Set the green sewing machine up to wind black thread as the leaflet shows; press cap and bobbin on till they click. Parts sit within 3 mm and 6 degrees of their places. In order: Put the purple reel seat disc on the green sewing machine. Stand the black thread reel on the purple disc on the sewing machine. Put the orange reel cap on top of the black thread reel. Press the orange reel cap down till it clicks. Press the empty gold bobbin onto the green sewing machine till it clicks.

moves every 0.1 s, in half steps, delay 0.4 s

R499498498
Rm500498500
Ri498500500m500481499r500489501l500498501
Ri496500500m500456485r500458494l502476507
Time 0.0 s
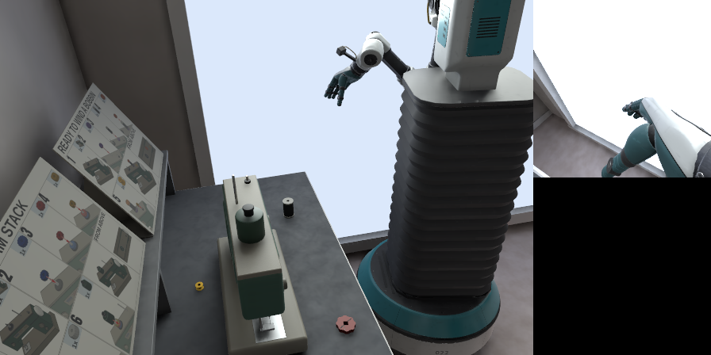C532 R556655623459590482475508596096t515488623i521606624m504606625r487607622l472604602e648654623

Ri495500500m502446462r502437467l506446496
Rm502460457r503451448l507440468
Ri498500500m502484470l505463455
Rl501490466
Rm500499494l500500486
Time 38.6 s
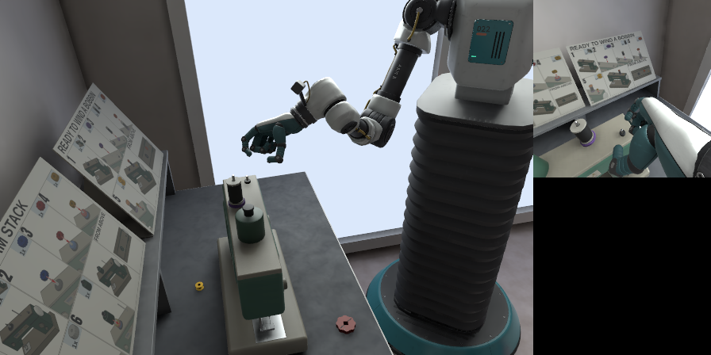C532 R492632474459572444419499559030t516516607i516578608m506543574r490540566l479539559e576644535

R500594557502520499500
R492596550500518500500
R484598542500518500500
R477598537504518494500
R470600531509518487500
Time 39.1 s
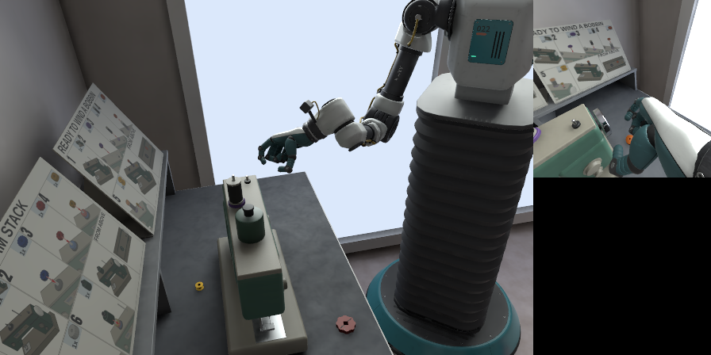C532 R497651494451573452430500571030t516516607i516578608m506543574r490540566l479539559e584651555

R464596523514516483500
R460594514516514477500
R463582506514512478500
R469564499510510484500
R480540496505506491500
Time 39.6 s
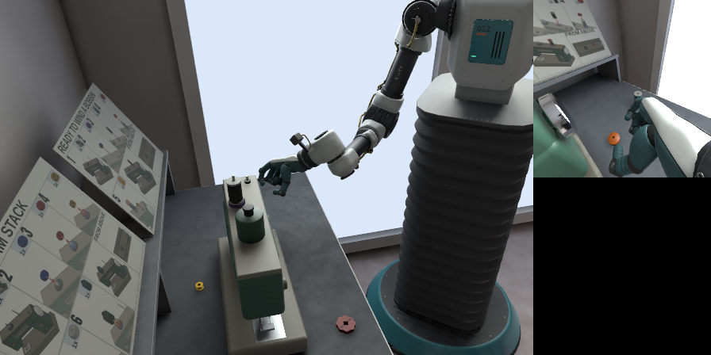C532 R492677505447576462442500582030t516516607i516578608m506543574r490540566l479539559e585651561

R492516497503504497500
hold
hold
hold
R502496504500492500500
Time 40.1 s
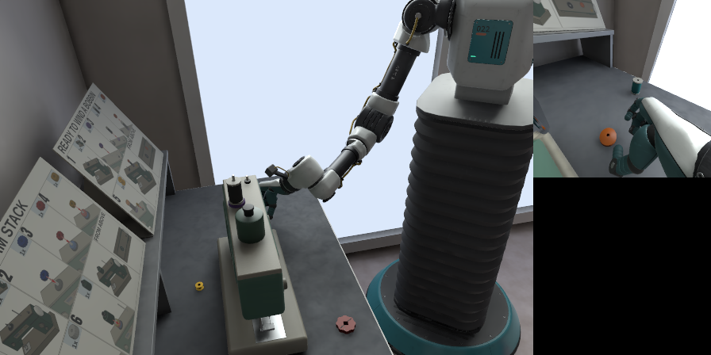C532 R483697507456586475450500587030t516516607i516578608m506543574r490540566l479539559e578648550

R501494506500484500500
R498492510500474500500
R494490511498468501500
R493492510498462501500
R493494510500462500500
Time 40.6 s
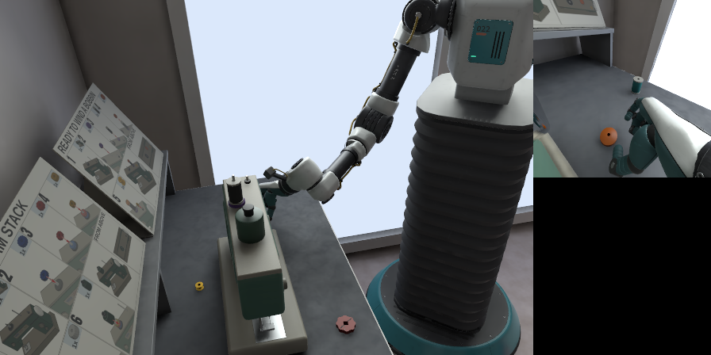C532 R483697507457587475450500586030t516516607i516578608m506543574r490540566l479539559e577648549

R494498507500462500500
R493500503500464500500
R495500503500470500500
R497500499500478500500
R500500500498486501500
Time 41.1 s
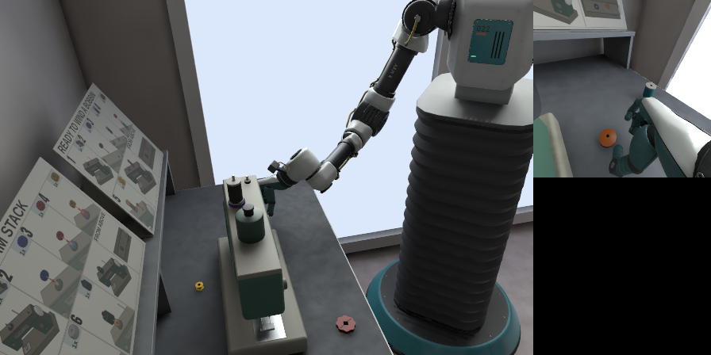C532 R482696509465587464428500569030t516516607i516578608m506543574r490540566l479539559e577648562

hold
hold
hold
hold
hold
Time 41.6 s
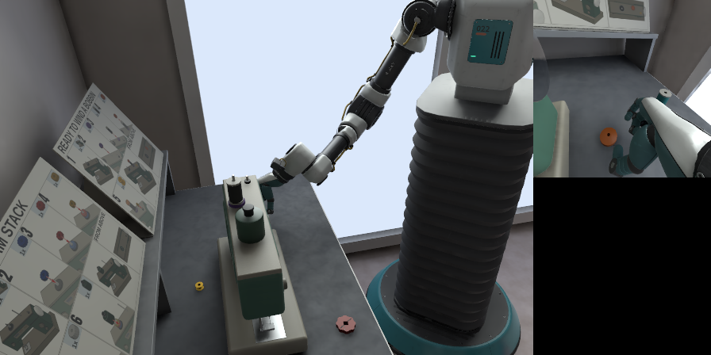C532 R481697509475587457414500551030t516516607i516578608m506543574r490540566l479539559e575646570

R501498497
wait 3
R496504491
R489512481
R486520474
R486526474
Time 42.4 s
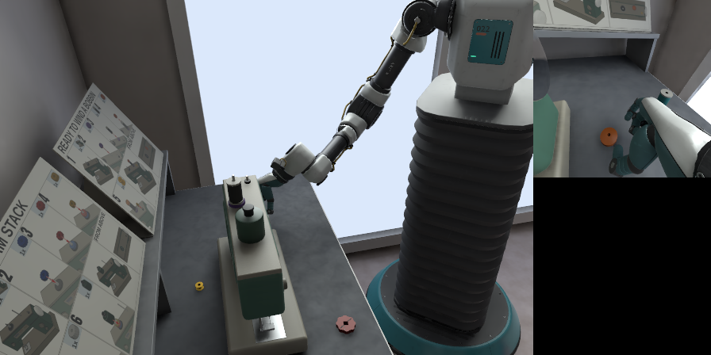C532 R481697509475586456414500550030t516516607i516578608m506543574r490540566l479539559e575646571

R490528478
R493528485
R498524492
R501516497
R502508499
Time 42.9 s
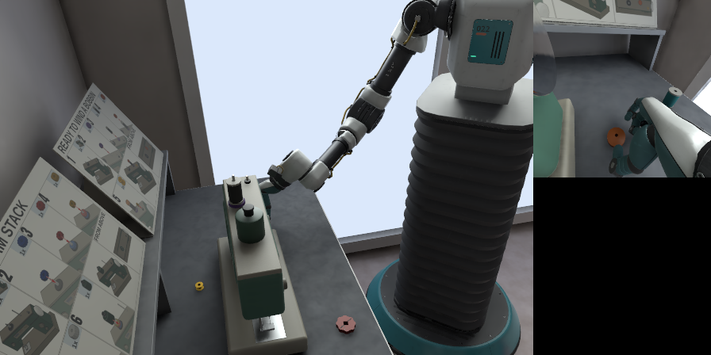C532 R478702505475586456414500550030t516516607i516578608m506543574r490540566l479539559e574646563

hold
hold
hold
hold
Rt500503499i500495500
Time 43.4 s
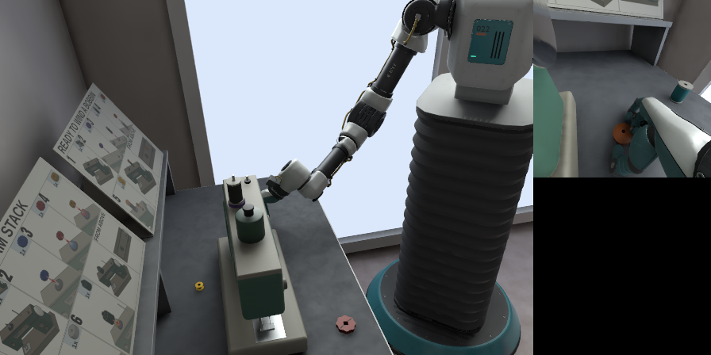C532 R477708503475586456414500550030t516516607i516578608m506543574r490540566l479539559e574646558

Rt500504499
Rt501506499i501495500
Ri501495500
Rt501503500i501495500
Rt500498500i500499499
Rt500502499i500496498m500500499r500500499l500500499
Rt500508498i501492497m500500497r500500497l500500497
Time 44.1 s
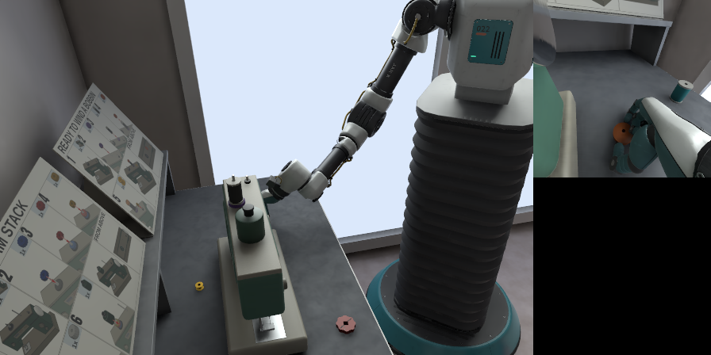C532 R477708503475586456414500550023t516520606i516573608m506543574r490540566l479539559e574646558

R500492500t501511497i502490496
R500472500m500500497r500500497l501500497
R501446502499500503500t501512496i502488496m500500497r500500497
R507418506492500506500m500500497l501501498
R512400512483500510500m500500497r500500497l500500498
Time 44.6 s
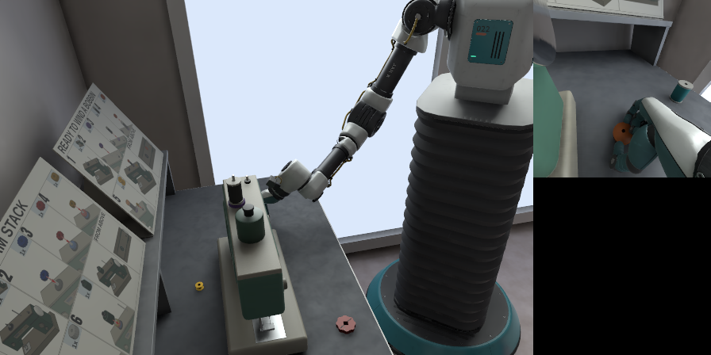C532 R477708503475586456414500550020t517521606i517570607m506543572r490540565l479540558e574646558

R519390518475502514500m500500497l500500498
R523386520474502514500m500500497r500501497l500500498
R527386521479500512500
R530386517488500508500m500501498l500501498
R532386507r499501499
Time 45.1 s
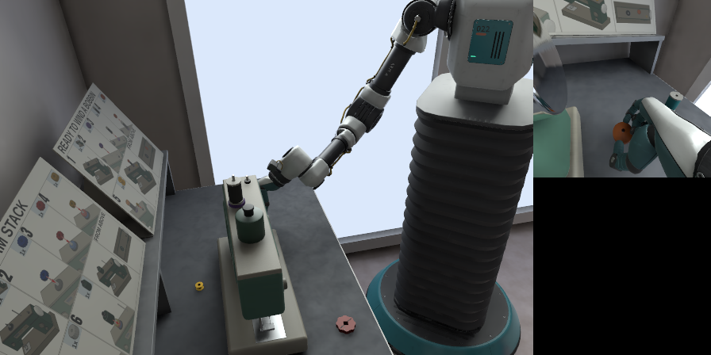C532 R477693504472583452414500551019t517522606i517570608m506543568r490540560l479540554e574646567

R532386498
R528386480m500501499r500501499l500501499
R523390463
R513398441
R505408425r499501499
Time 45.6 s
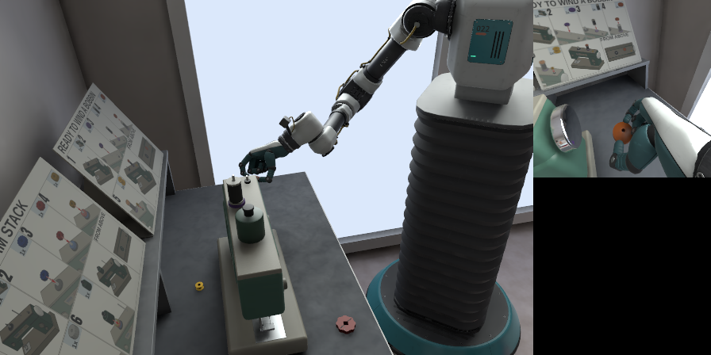C532 R484665508464572441414500552020t517522606i517570608m506544564r490541557l479541551e569637589

R495418412
R489430404
R481438397509500496500
R477444394517498490500
R474450391525498486500
